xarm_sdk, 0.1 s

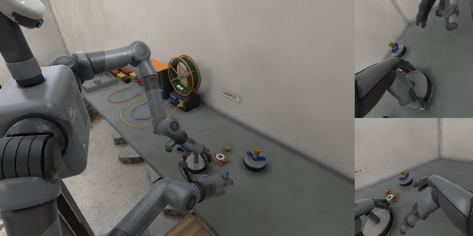R 519 -132 966, 24 73 -64, 95 -32 0, 96, tips 17 -13 121, 29 106 123, 6 107 124, -13 40 66. L 513 18 892, 1 1 -100, -92 38 -1, 88, tips 17 4 123, 28 -98 125, 6 -103 124, -17 -98 121. Base. Camera 286 -588 1595, 21 80 -57, 96 -29 -6
right.set_servo_cartesian([519.1, -132.4, 966.1, -179.9, -50.3, 71.3])
right.set_gripper_position(850)
right.move_thumb(16.9, -13.0, 121.4)
right.move_index(29.1, 106.3, 123.0)
right.move_middle(5.6, 106.7, 124.3)
right.move_ring(-13.1, 40.0, 66.5)
left.set_servo_cartesian([512.7, 18.4, 891.8, -179.6, 0.5, -112.6])
left.set_gripper_position(780)
left.move_thumb(17.0, 3.8, 123.3)
left.move_index(28.3, -98.4, 124.9)
left.move_middle(5.6, -103.1, 124.4)
left.move_ring(-17.2, -97.8, 121.0)
base.move(0.0, 0.0, 0.0)

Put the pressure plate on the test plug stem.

right.set_servo_cartesian([500.2, -92.2, 935.3, -179.1, -53.6, 69.6])
right.move_thumb(16.5, -12.9, 122.0)
right.move_index(29.1, 106.0, 123.5)
right.move_middle(5.6, 106.9, 125.1)
right.move_ring(-13.2, 40.0, 66.2)
left.set_servo_cartesian([517.1, 21.0, 905.2, -179.6, 0.5, -112.6])
left.set_gripper_position(804)
left.move_thumb(17.0, 4.8, 123.3)
left.move_index(28.3, -100.8, 125.0)
left.move_middle(5.6, -105.6, 124.4)
left.move_ring(-17.1, -100.2, 121.0)
